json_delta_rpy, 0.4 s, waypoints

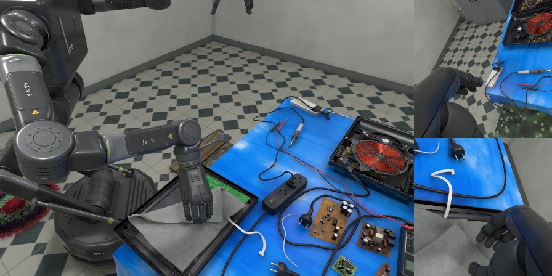R 459 -467 52, 0 4 -100, 21 -98 -4, 30, tips 15 24 124, 21 70 126, 4 70 126, -12 70 122, -27 72 109. L 600 -3 447, -1 0 -100, -100 0 1, 96, tips 15 12 123, 21 -106 124, 4 -106 125, -13 -107 122, -28 -104 102. Camera 428 -914 667, 8 77 -63, 99 -10 0

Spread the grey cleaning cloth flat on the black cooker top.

{"right": {"position": {"x": -2.0, "y": -3.6, "z": -26.6}, "rotation": {"roll": 0.6, "pitch": 0.4, "yaw": -9.8}, "grip": 0.33, "thumb": {"thumb_x": 0.1, "thumb_y": -0.6, "thumb_z": 0.0}, "index": {"index_x": 0.0, "index_y": 0.3, "index_z": 0.0}, "middle": {"middle_x": 0.0, "middle_y": 0.3, "middle_z": 0.0}, "ring": {"ring_x": 0.0, "ring_y": 0.3, "ring_z": 0.0}, "little": {"little_x": 0.0, "little_y": 0.4, "little_z": 0.0}}, "left": {"position": {"x": 0.4, "y": -0.1, "z": -0.2}}}
